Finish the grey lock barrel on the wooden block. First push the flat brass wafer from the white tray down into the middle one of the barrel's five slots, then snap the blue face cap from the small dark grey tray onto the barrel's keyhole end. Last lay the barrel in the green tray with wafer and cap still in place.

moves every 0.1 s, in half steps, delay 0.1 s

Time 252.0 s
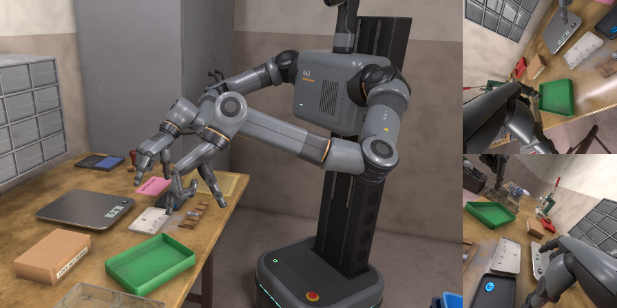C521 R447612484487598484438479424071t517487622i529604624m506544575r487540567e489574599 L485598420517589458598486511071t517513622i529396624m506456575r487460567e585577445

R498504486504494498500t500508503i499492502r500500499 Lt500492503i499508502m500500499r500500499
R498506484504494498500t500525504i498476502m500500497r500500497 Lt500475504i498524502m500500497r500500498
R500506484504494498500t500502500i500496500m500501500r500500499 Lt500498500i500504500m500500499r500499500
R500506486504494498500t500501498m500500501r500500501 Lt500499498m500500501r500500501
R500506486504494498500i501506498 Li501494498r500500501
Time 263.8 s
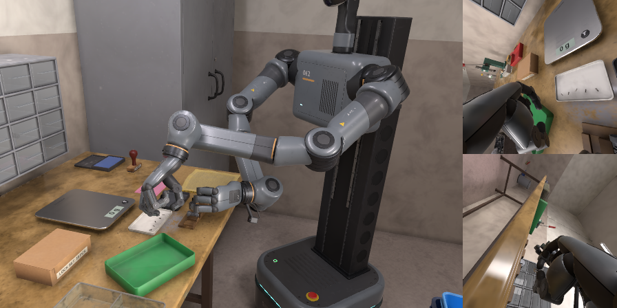C521 R478619465403509523476476406000t517537607i525554609m506544566r487541558e509577554 L464618443533589468586485548013t517474607i526433609m506456575r487460567e560579465

R502514502 L494516506500496502500
hold
R500500500 L502500500500500500500
hold
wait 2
L498498500494504500500
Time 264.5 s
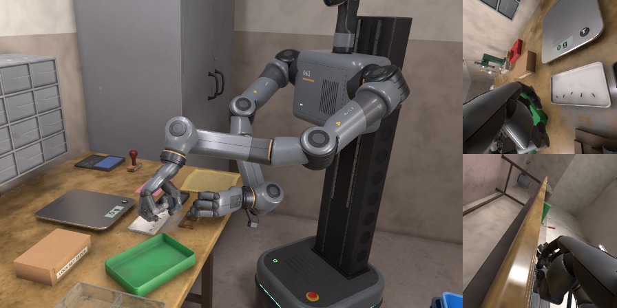C521 R479622465403507523476476406000t517537607i525554609m506544566r487541558e511578553 L464621444534589470584486552013t517474607i526433609m506456575r487460567e558579468

L496498502486508502500
L496498504480512502500
L496498502476514502500
L496498502476516502500
L496500502476516500500
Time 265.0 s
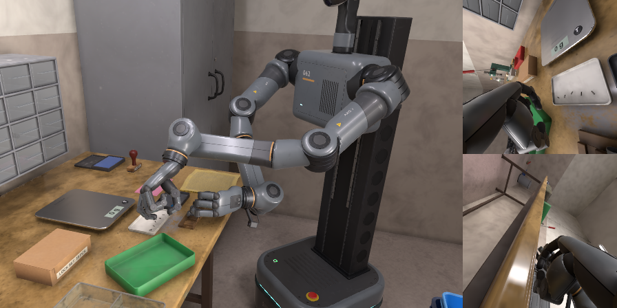C521 R479622465403507523476476406000t517537607i525554609m506544566r487541558e511578553 L462620444529584454589494546013t517474607i526433609m506456575r487460567e560580468

L496498502476516500500
L494498502476514502500
L496498502478512502500
L498500502482512502500
L498500500488508502500
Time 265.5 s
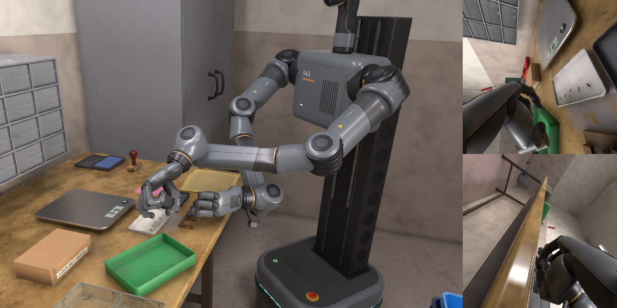C521 R479622465403507523476476406000t517537607i525554609m506544566r487541558e511578553 L461619444520572433594504533013t517474607i526433609m506456575r487460567e562582466

L500500500492504500500
L500500500
hold
hold
hold
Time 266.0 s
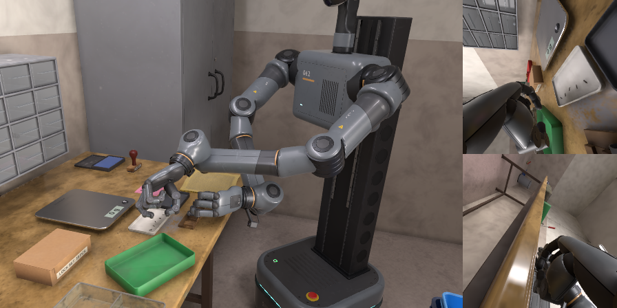C521 R479622465403507523476476406000t517537607i525554609m506544566r487541558e511578553 L460619444517567428596507529013t517474607i526433609m506456575r487460567e563582465

hold
R498504504
R496508506
R498508504
R502508500
R506506498
R504504500
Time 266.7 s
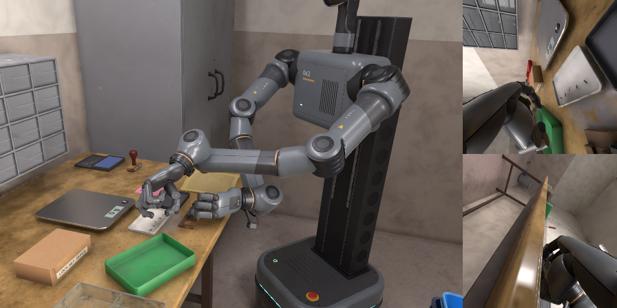C521 R478623466403507523476476406000t517537607i525554609m506544566r487541558e512579553 L460619444517567428596507529013t517474607i526433609m506456575r487460567e563582465

R502502500
hold
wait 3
R500500500
R500502500
R502502500
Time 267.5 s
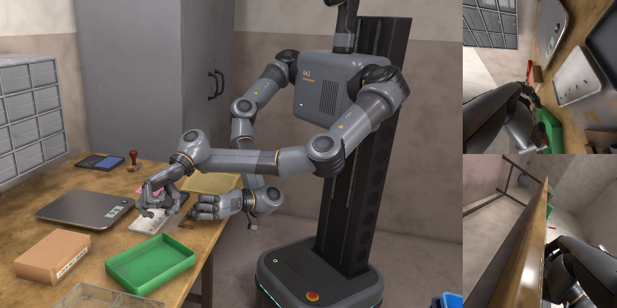C521 R479624465403507523476476406000t517537607i525554609m506544566r487541558e512580553 L460619444517567428596507529013t517474607i526433609m506456575r487460567e563582465

R502502500
hold
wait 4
R502502502
hold
hold
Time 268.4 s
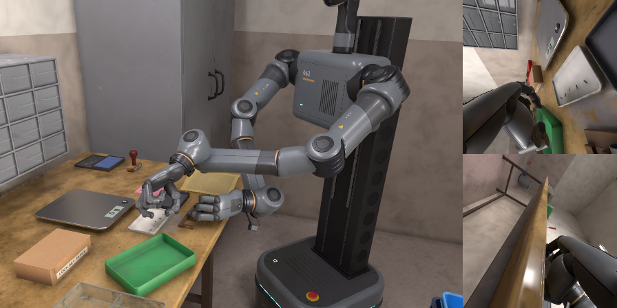C521 R479625466403507523476476406000t517537607i525554609m506544566r487541558e513580553 L460619444517567428596507529013t517474607i526433609m506456575r487460567e563582465

R500502500
hold
R500504500
Ri500498499m500501499r500501499
hold
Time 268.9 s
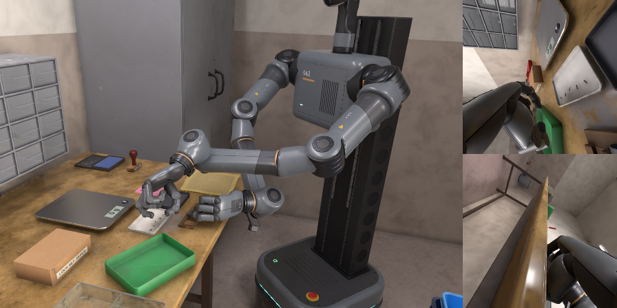C521 R479625466403507523476476406000t518539606i524552608m506544566r487541558e513581553 L460619444517567428596507529013t517474607i526433609m506456575r487460567e563582465

hold
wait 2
R506496500498500496500 L506484492508502502500t500496500i500504500
R510492498498500490500t500500501i500500501m500500501r500500501 L512468484518502504500t500496499i499504498
R516486502498498486500m500499502r500499502 L518456478526504504500t501486495i499513494m500500498r500500498
R518480508496496482500i500499500m500499503r500499503 L520450478530504504500t500498500i500504500m500499500r500500501
